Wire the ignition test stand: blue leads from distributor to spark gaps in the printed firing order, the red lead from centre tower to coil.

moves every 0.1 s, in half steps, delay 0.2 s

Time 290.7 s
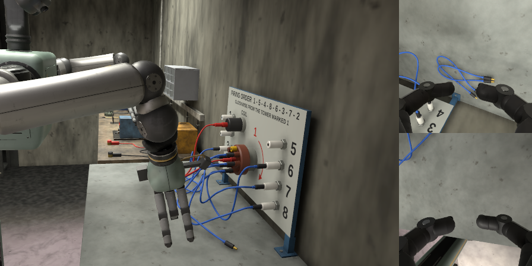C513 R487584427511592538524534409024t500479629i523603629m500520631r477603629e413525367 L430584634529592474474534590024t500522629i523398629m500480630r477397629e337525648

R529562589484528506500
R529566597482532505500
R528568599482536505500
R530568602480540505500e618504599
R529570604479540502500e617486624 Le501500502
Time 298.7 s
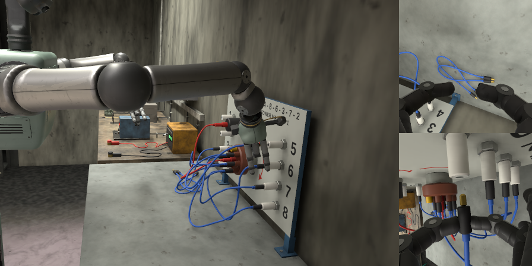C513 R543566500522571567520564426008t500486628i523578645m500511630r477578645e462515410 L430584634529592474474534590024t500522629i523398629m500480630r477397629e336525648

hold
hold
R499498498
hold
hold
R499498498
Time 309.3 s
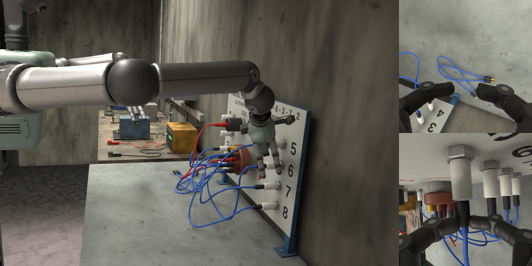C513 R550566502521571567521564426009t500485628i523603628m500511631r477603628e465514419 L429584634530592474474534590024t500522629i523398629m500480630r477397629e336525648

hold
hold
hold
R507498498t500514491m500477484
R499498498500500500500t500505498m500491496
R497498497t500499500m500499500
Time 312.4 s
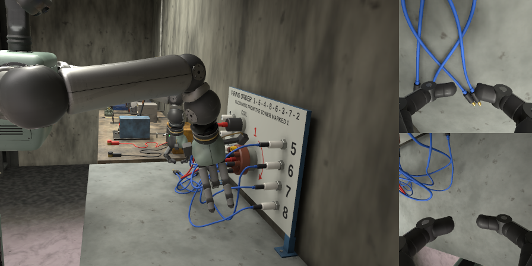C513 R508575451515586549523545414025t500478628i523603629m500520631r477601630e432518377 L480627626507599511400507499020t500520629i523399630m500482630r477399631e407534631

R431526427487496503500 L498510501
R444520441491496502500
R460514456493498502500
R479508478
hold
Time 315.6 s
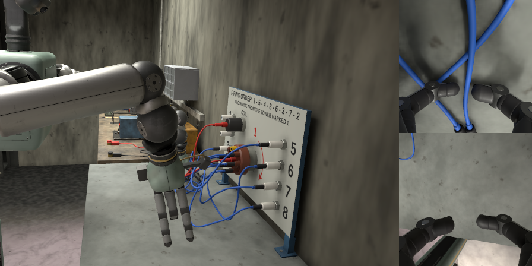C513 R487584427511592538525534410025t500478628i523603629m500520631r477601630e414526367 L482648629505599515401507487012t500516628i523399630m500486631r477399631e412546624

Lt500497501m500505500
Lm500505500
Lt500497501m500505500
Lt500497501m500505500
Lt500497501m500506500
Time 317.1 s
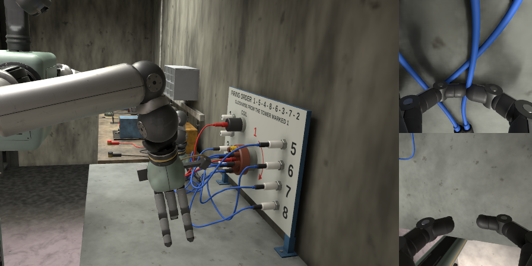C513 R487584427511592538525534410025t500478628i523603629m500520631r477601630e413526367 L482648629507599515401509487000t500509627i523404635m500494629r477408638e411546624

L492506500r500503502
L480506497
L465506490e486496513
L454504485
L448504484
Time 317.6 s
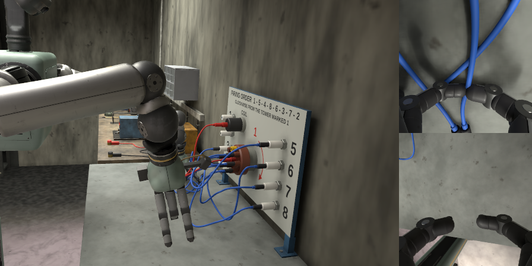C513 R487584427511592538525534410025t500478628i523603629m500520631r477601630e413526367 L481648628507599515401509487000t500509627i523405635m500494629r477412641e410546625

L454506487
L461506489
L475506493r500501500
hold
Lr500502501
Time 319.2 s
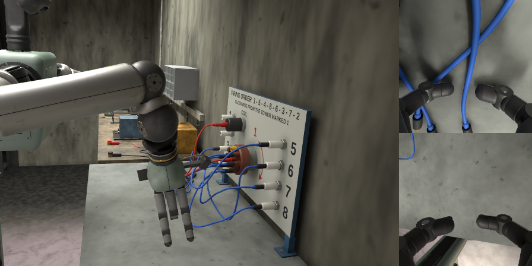C513 R487584427511592538525534410025t500478628i523603629m500520631r477601630e413525367 L471647625506599515401508487023t500521628i523400631m500479630r477406636e403544631

L498466501t500497499r500496497
L498480499t500496499r500496497
Lr500496496
Lt500498500r500496496
L499498502
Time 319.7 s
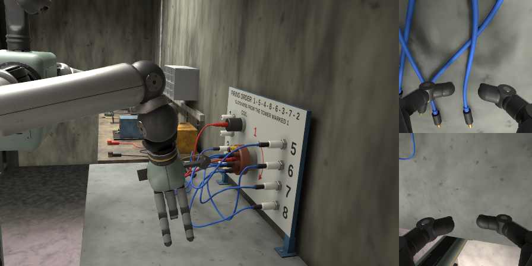C513 R487584427511592538525534410025t500478628i523603629m500520631r477601630e413525367 L471640624506599515401508487025t500523629i523400631m500480630r477401632e402541633

hold
hold
hold
L494490523506496502500
L488480551512490503500
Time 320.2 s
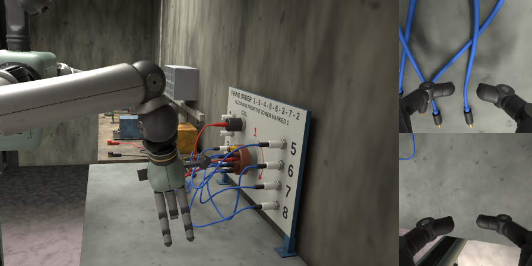C513 R487584427511592538525534410025t500478628i523603629m500520631r477601630e413525367 L471640625506599515401508487024t500522629i523400631m500480630r477398629e402541633

L482472572522482504500e511476497
L480472580529476506500e524466488
L486482565528478506500e535472479
L491494541522484504500e531484478
L495500519514492502500e521494483
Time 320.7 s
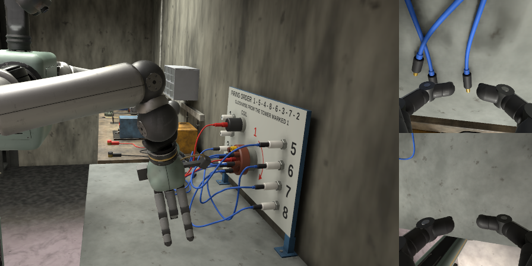C513 R487584427511592538525534410025t500478628i523603629m500520631r477601630e413525367 L468635639500596530403507476024t500522629i523400631m500480630r477397629e404536633

hold
hold
hold
L495514505505496504500e519506483
L492530508511490505500e538514467
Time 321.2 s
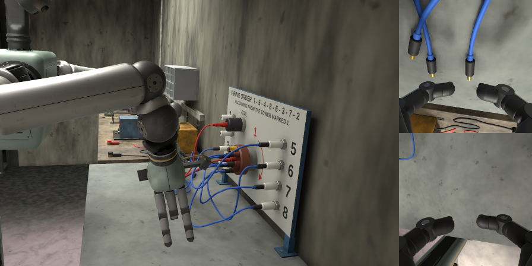C513 R487584427511592538525534410025t500478628i523603629m500520631r477601630e413525367 L467634645495592540405508469024t500522629i523400631m500480630r477397629e408534630

L493536509515490506500e540520459
L495536509513490506500
L496534505508494502500
L499530504504498501500
L507522506
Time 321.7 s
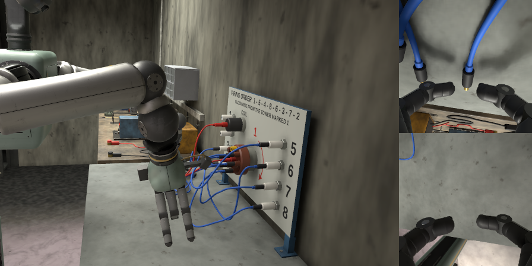C513 R487584427511592538525534410025t500478628i523603629m500520631r477601630e413525367 L466643647487587548408507462024t500522629i523400631m500480630r477397629e415538622

L509518507i500498498
L505512504i500498498
Li500498498
L499508502
Lt500500501
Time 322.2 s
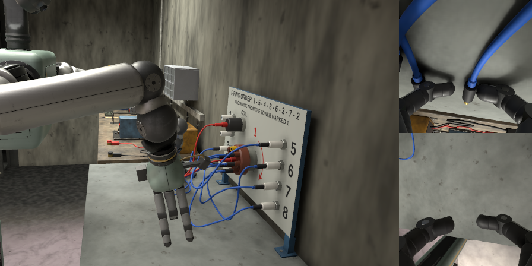C513 R486584426511592538525534410025t500478628i523603629m500520631r477601630e413525367 L467647648487586549408508462024t500522628i523398630m500480630r477397629e418542618

Lt500499501m500501500
Lt500496501i500499499m500505500
hold
Lm500505500
Lt500497501m500505500
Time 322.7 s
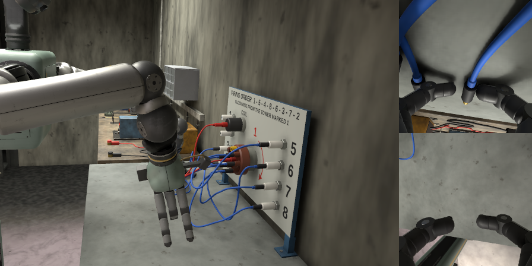C513 R487584427511592538525534410025t500478628i523603629m500520631r477601630e414525367 L467647648487586549408508462020t500520628i523398630m500483630r477397629e418542618

Lm500505500
Lt500497501m500505500
Lt500501501m500501500
Lt500495497i500501501m500511493r500503503
Lt500488493i500504503m500521484r500505504
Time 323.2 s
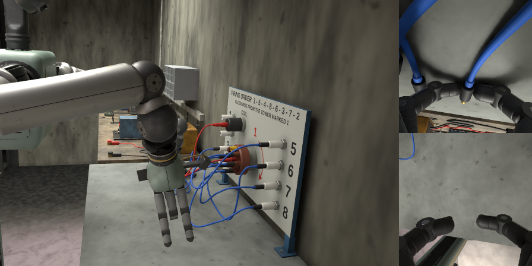C513 R487584427511592538525534410025t500478628i523603629m500520631r477601630e413525367 L467647648487586549408508462012t500518628i523398630m500488631r477397629e418542618

Lt500483490i500507506m500526479r500506505
Lm500524481r500506505
Lt500483491i500506505m500526481r500506505
Lt500483491i500508506r500507505
Li500508506r500507504
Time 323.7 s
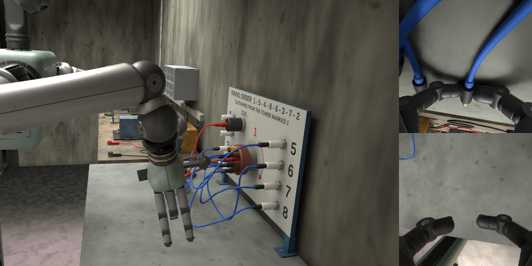C513 R487584427511592538525534410025t500478628i523603629m500520631r477601630e413525367 L468647648488586549408509462008t500516626i523399630m500490629r477403634e418542619

L496500501i500506505m500527480r500507504
L494474498i500506505m500527479r500507504
L495442496i500506505r500507504
L495410488494504500500t500485491i500506505m500525480r500507504e486438527
L490392476488510499500t500488494i500507505m500521485r500507503e475414537
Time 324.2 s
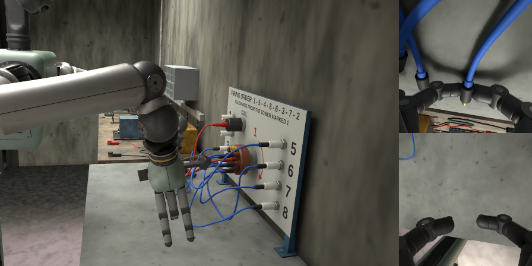C513 R487584427511592538525534410025t500478628i523603629m500520631r477601630e413525367 L468643648488586549408508462007t500515627i523404635m500490630r477415641e417541620

L487382472482514497500t500490495i500507505m500519488r500506503e463398537
L486382469478516496500t500488494i500504503m500521485e452406537
L488384470475518493500t500486492m500524482r500501501e443410534
L488384470473520493500t500484490m500526479e435420532
L488384468474522491500t500483489m500527478e433426525
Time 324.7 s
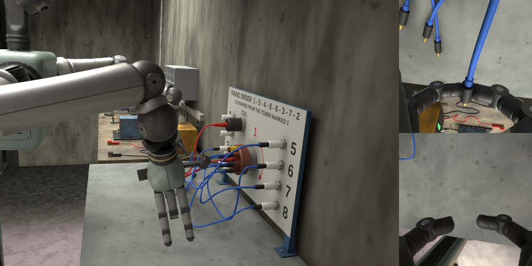C513 R487584427511592538525534410025t500478628i523603629m500520631r477601630e413525367 L466614640496593537404507473008t500516627i523412641m500490630r477423646e407518630

L487386465474522489500t500483490e430438522
L487384463472524488500e426442519
L487386463471526486500e429456516
L487388463471526486500e436474515
L488388461470526488500e447480510
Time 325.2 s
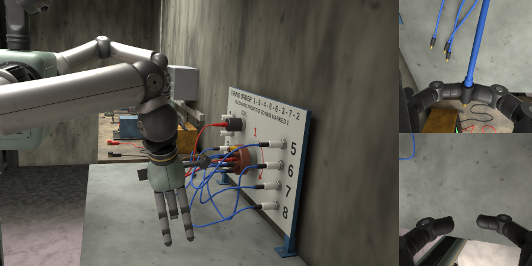C513 R487584427511592538525534410025t500478628i523603629m500520631r477601630e413525367 L464586631511598515401512490007t500515627i523412641m500490630r477423646e387498638

L490388460469528491500e461466498
L488390459468528495500e476460489
L489390458467528493500e481458484
L490394456467528491500e485466486
L494402455465530484500e487488496
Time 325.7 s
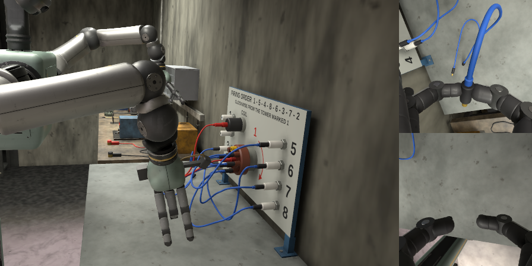C513 R487584427511592538525534410025t500478628i523603629m500520631r477601630e413525367 L461552618521595479404524512007t500515627i523412641m500490630r477423646e373490639

L501418452461532475500
L512462456461530462500
L525510461463526452500
L535560470469520446500
L544594477476512444500
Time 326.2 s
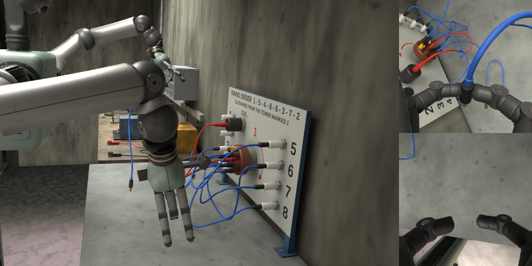C513 R487584427511592538525534410025t500478628i523603629m500520631r477601630e414525367 L463533604532575442420554526007t500515627i523412641m500490630r477423646e366491641

L545608479480506445500
L547610480481502447500
L553610481483500448500
L560606487485498450500e544548500
L573594498485500456500
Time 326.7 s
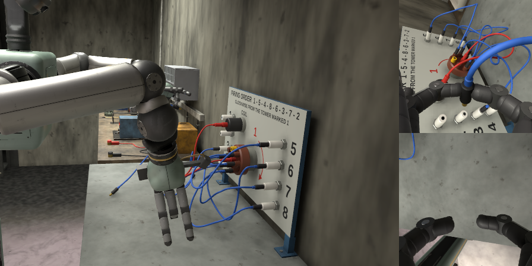C513 R487584427511592538525534409025t500478628i523603629m500520631r477601630e414525367 L475555598553544427455587521007t500515627i523412641m500490630r477423646e357517649

L588582506485502463500
L597566510488502470500
L599546517492500477500
L583526517495498488500
L557512512
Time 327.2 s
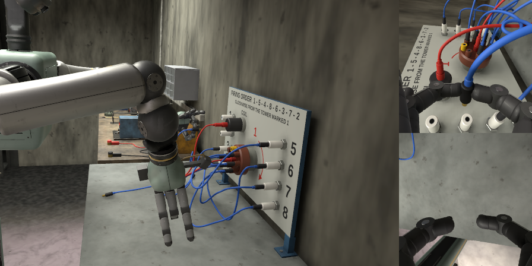C513 R487584427511592538525534409025t500478628i523603629m500520631r477601630e414525367 L500578599562511422494599509007t500515627i523412641m500490630r477423646e379533645

L529502506t500485491m500526480
Lt500488493i500501500m500521485r500501500
Lt500492496i500502501m500516490r500503501
L498500501t500494497i500501500m500514492r500502500
Lt500493497i500497498
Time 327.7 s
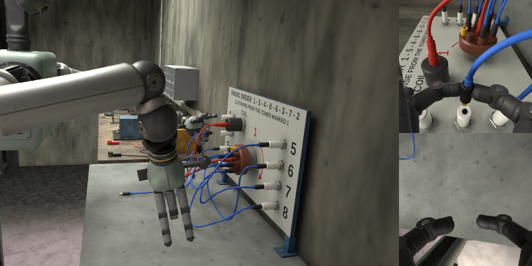C513 R487584427511592538525534410025t500478628i523603629m500520631r477601630e413525367 L511581602563508423497600508008t500515627i523414642m500490630r477424646e393542638

Li500495497m500513492r500499499
Lt500492496i500493495r500489495
Li500493495r500481490
Li500493495r500482489
Li500493495r500483488
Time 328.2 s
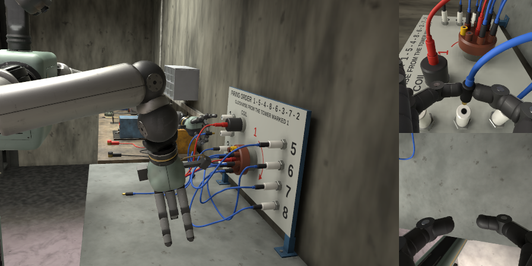C513 R487584427511592538525534410025t500478628i523603629m500520631r477601630e413525367 L511581602563508423497600508009t500517628i523415643m500490630r477419644e393542638

Li500493495r500487490
Li500493495
Li500493495
Li500493495
hold
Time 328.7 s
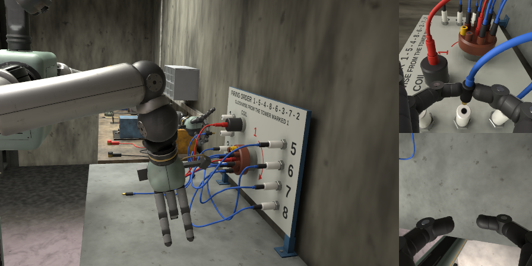C513 R487584427511592538525534410025t500478628i523603629m500520631r477601630e413525367 L511581602563508423497600508009t500517628i523413641m500490630r477397629e393542638

hold
L509498507499506502500
L520498512498510506500
L522500510498510506500
L520500510498508506500
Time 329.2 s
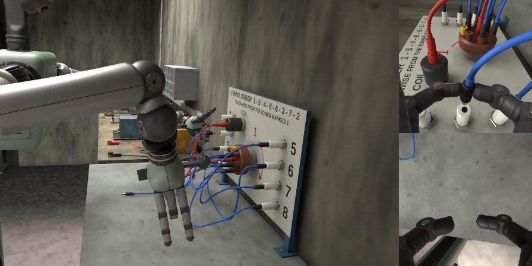C513 R486584427511592538525534410025t500478628i523603629m500520631r477601630e413525367 L513581603561509421496600508009t500517628i523410639m500490630r477397628e394543637

L517496507
L515496506
L515498506
L513498504
L510498503
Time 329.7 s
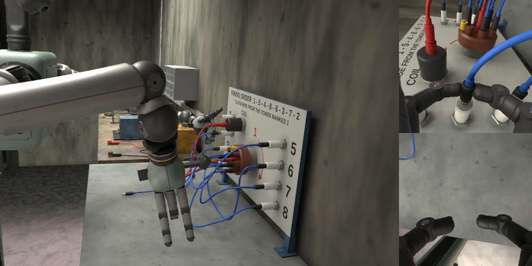C513 R487584427511592538525534410025t500478628i523603629m500520631r477601630e413525367 L519581605556510418493600507009t500517628i523409639m500490630r477397628e403547631

hold
hold
hold
L506496502
L510496503
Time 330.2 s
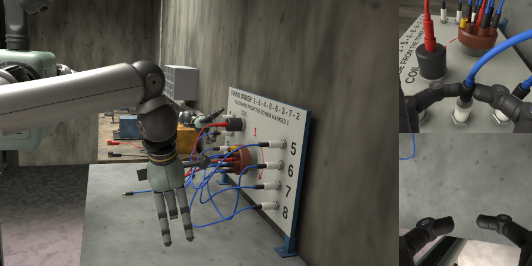C513 R486584427511592538525534410025t500478628i523603629m500520631r477601630e413525367 L520581605556510418493600507009t500517628i523409639m500490630r477397628e406548628

L513496504
L515496506
L513498504
L513496506
L513496506
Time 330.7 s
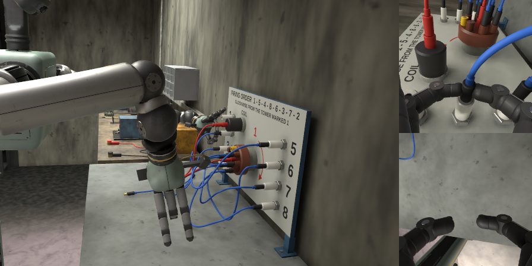C513 R486584427511592538525534410025t500478628i523603629m500520631r477601630e414525367 L522581605556510418493599507008t500516628i523409639m500490630r477397628e408549626

hold
hold
hold
L502498501t500494497i500495496m500510494
L496498501t500498499i500498499m500504498
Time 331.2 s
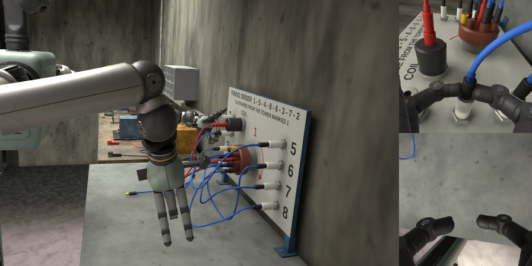C513 R486584427511592538525534410025t500478628i523603629m500520631r477601630e414525367 L523581606556510418493599507008t500516628i523409639m500490630r477397628e410550624

Lt500501500i500500501m500501500
Lm500499500
Lt500501500
Lt500501500
Lt500503500i500499499m500498500
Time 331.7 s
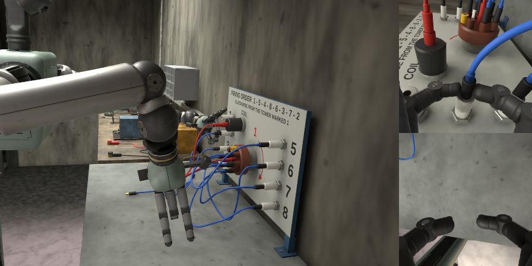C513 R487584427511592538525534410025t500478628i523603629m500520631r477601630e414525367 L523581606557510418493600507011t500517628i523409639m500489631r477397628e409549626

Lt500507500i500495496m500492499
Lt500508501m500490500r500500501
Lt500504501i500488491m500494500
Lt500500501
Lt500498501i500493494
L493496502i500496496
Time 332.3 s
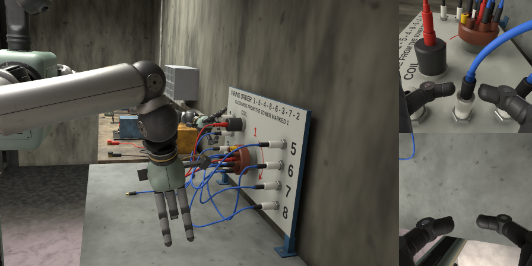C513 R487584427511592538525534410025t500478628i523603629m500520631r477601630e413525367 L523581606557510418493600507025t500524628i523410639m500481630r477396628e408549626

L475496516i500496496
L453494528503502497500t500499500
L429490524518504488500
L415490508534508481500e434426558
L413494492545512473500e445406547
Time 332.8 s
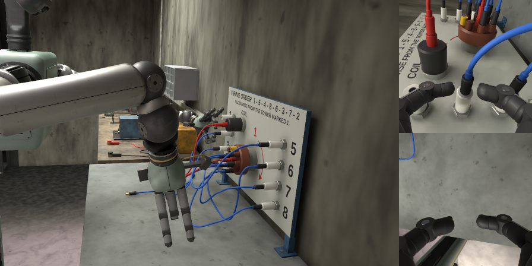C513 R487584427511592538525534410025t500478628i523603629m500520631r477601630e413525367 L520581608557510418493599507025t500522629i523399631m500480630r477398630e404547630

L421498484552514471500e452398532
L431502481554518469500e454408523
L435506480554522469500e458424515
L438508483551526473500e464440509
L442508484551528473500e463452506
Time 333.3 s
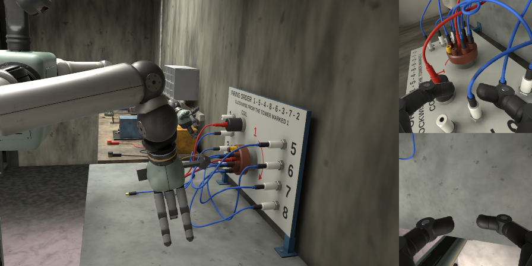C513 R487584427511592538525534410025t500478628i523603629m500520631r477601630e413525367 L497580607553531421521585548024t500522629i523398629m500480630r477398630e387523643

L445510483551532473500e470462504
L447514481549534474500e479468500
L451514482548536476500e484474500
L453518483548538476500e487486501
L455520481546542477500e496490499
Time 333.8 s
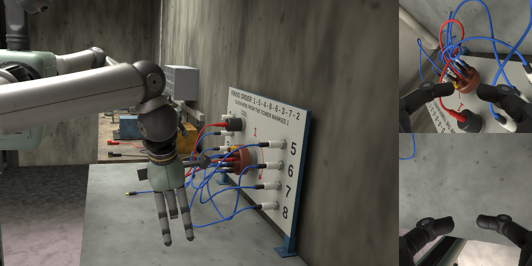C513 R487584427511592538525534410025t500478628i523603629m500520631r477601630e413525367 L482584602544555429555546569024t500522629i523398629m500480630r477398630e376510645

L455522481543544481500e502496499
L455524481542546483500e507500498
L457526482540548482500e511502497
L460528481537550485500e518506497
L460528481537552487500e524512496
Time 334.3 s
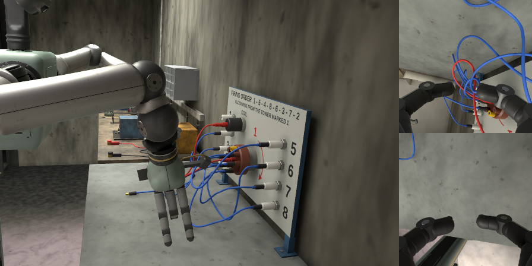C513 R487584427511592538525534410025t500478628i523603629m500520631r477601630e413525367 L469591598531575442585505552024t500522629i523398629m500480630r477398630e373508645

L460532481534554489500e526516497
L460534481532556490500e531506492
L456536479531556494500e537496487
L454536479528556495500e539500486
L454542477526558497500e541502487
